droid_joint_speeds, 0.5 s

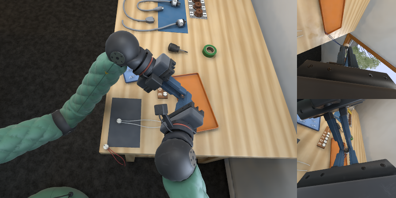R joints 60 34 -53 120 -149 64 -19, 810 -2 168, 79 49 -36, 52 -25 82, 16. L joints 43 7 -12 112 -123 92 93, 805 18 179, 40 -79 -47, 49 -25 83, 10. Torso joints 489. Camera 546 -77 643, 33 27 -90, 75 -65 9

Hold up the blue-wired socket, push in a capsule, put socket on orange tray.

[0.00, 0.00, 0.00, 0.00, 0.00, 0.00, 0.00, 1.00, 0.00, 0.00, 0.00, 0.00, 0.00, 0.00, 0.00, 0.87, 0.000]
